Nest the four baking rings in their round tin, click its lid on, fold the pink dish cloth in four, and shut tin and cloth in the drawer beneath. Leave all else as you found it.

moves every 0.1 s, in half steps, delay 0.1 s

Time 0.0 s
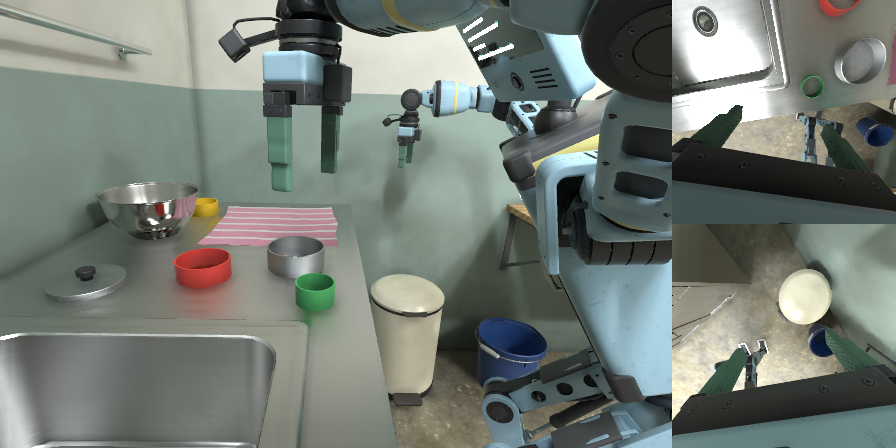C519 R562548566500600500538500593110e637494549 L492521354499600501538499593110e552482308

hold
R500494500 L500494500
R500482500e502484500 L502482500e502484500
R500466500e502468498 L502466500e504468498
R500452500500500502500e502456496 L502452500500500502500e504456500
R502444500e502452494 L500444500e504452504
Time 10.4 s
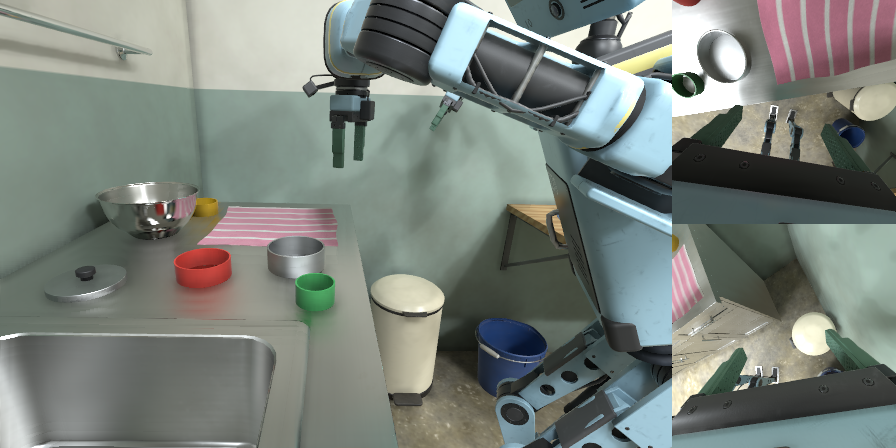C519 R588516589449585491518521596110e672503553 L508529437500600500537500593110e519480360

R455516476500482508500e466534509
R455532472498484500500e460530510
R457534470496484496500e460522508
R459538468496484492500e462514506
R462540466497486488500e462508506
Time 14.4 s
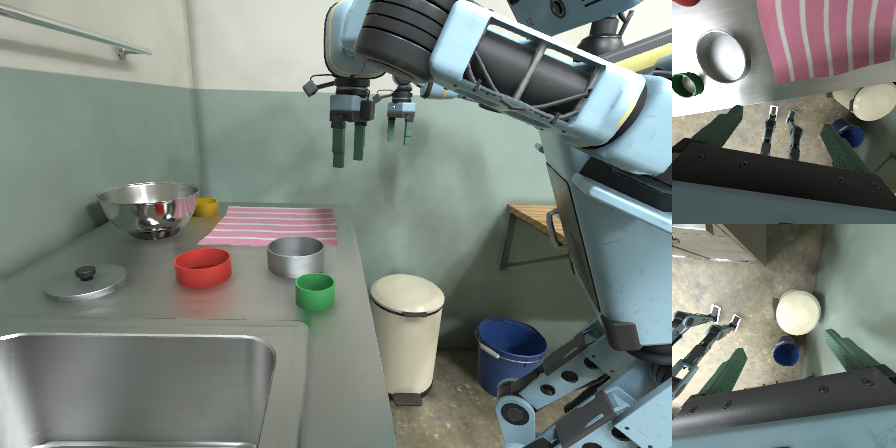C519 R554530563500600500469500595109e629490553 L508530438500600500537500593102e519479362

R500578502500500500460 L513558574500500500463
R500586500500500500460e506526506 L513562579e505530578
R500582500500500500468e504522504 L511562580e511528578
R502566498e502520504 L513562579e515534579
R502548500e502516502 L513560575e519534575
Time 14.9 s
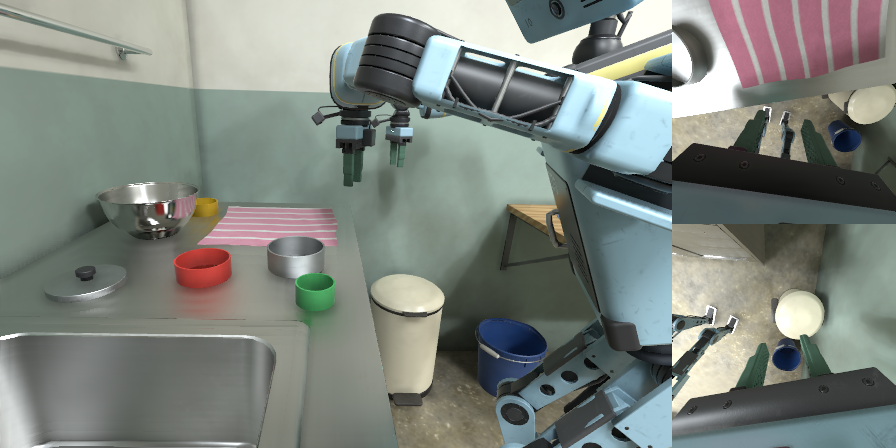C519 R554550563500600500469500595037e630497555 L512545457500600499537500593050e520487381

R500526500 L513552562
R500506500 L508536548
L505522524
L502506508
hold
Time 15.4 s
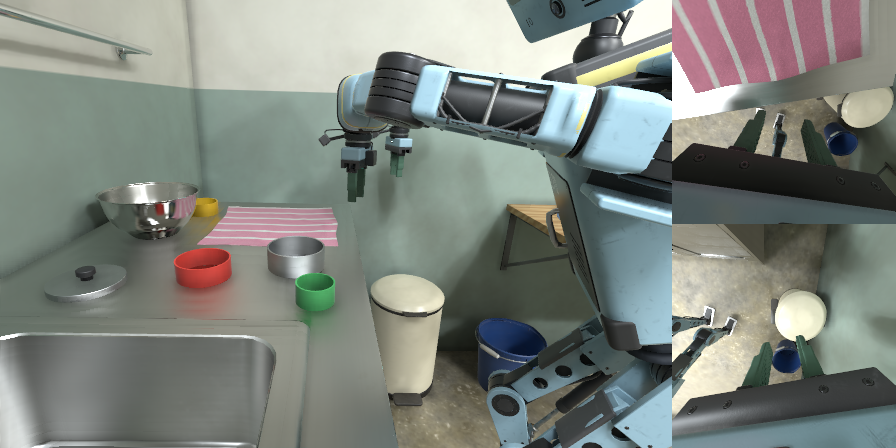C519 R554557563500600500469500595034e630499555 L515557472500600500538500593050e525495396

hold
hold
B504499506
B510497517
B518495529
R494504502 B525494540
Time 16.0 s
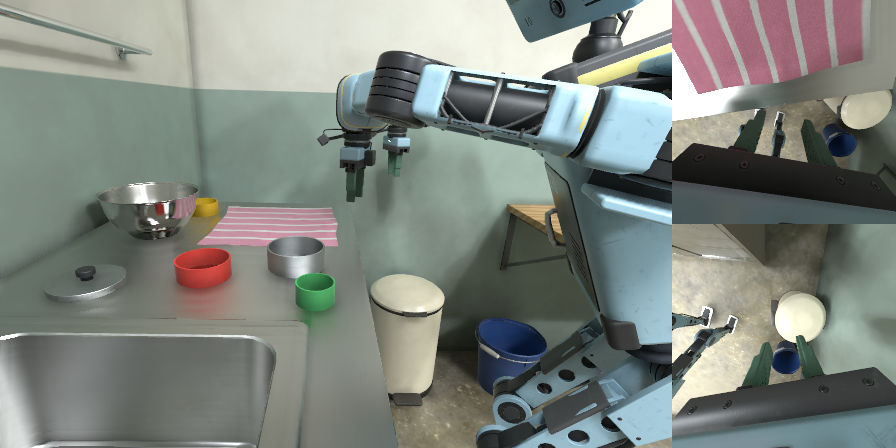C519 R550556562500600500467500595034e626499556 L513556470499600500536500593050e524495395

B531492551
B536491560
B540491566
B544490572
B546489575
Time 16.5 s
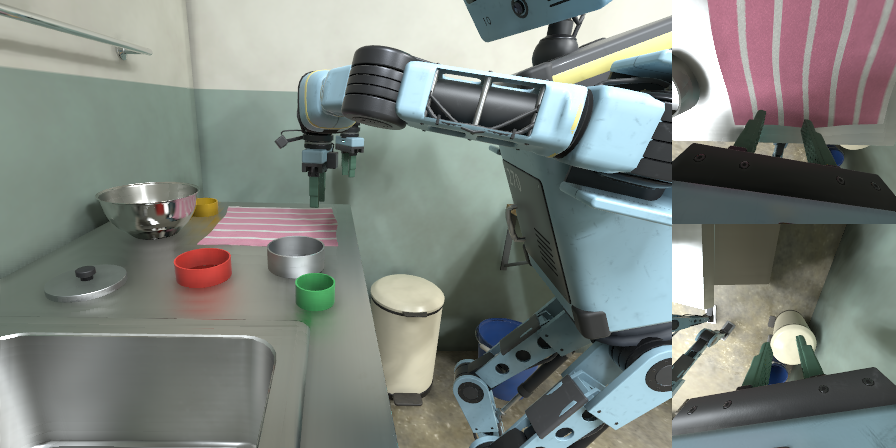C519 R506557553500600500449500586034e582499561 L488557455500600500516500599050e514495383

B547490577
B546490576
B544490573
B543490570
B539491564
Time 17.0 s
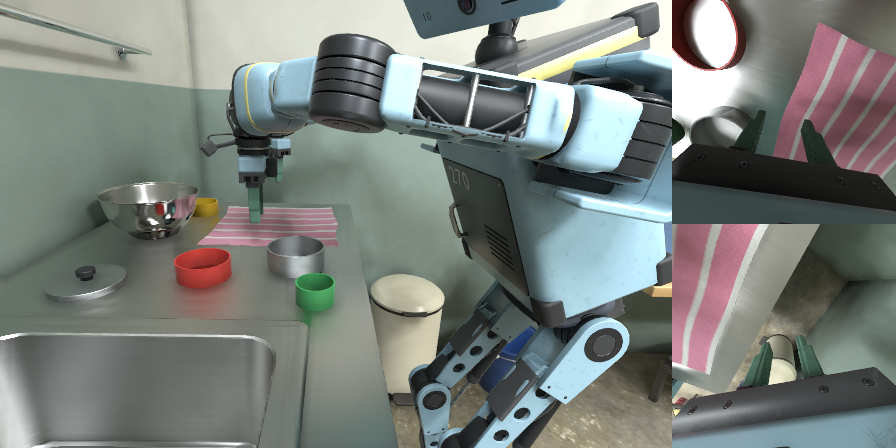C519 R448557523500600500427500568034e519499553 L458557424500600500487500599050e505495363

B534492556
B529493548
B522494537
B515496525
B508498513
